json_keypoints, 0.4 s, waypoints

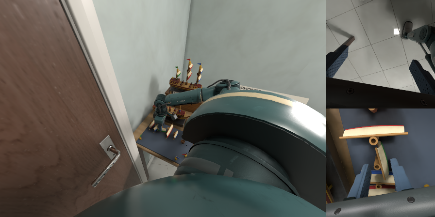R 392 -400 67, 1 -2 -100, -40 92 -2, 36. L 76 426 76, -1 1 -100, -1 -100 -1, 110. Base. Head -49 41. Camera 84 -63 622, 49 -57 -66, -75 -66 0
{"right": {"points": [390.3, -397.7, 186.5, 402.9, -425.6, 67.2, 380.7, -374.4, 65.9]}, "left": {"points": [76.9, 424.2, 196.1, 75.1, 361.0, 75.2, 76.1, 491.0, 77.1]}, "base": [0.0, 0.0, 0.000], "head": [-0.854, 0.722]}

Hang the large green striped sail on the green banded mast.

{"right": {"points": [390.0, -398.5, 160.5, 402.8, -425.8, 41.0, 379.9, -374.8, 40.0]}, "left": {"points": [77.0, 424.1, 196.2, 75.2, 360.9, 75.3, 76.2, 490.9, 77.2]}, "base": [-0.2, 0.0, 0.000]}
